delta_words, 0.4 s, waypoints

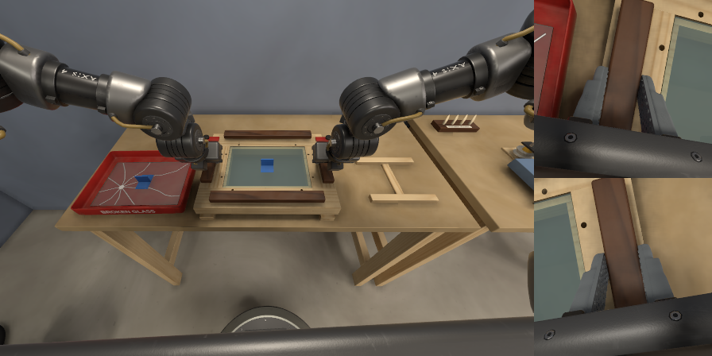R 178 441 441, 0 83 56, 100 0 0, 31. L -176 441 443, 0 83 56, 100 0 0, 31. Base. Head -2 50. Camera 520, 0 77 64, 100 0 0

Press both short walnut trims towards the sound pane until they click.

R left 20 up 6 away 1 close 31 L right 20 up 6 away 1 close 31 B500500500 E500500
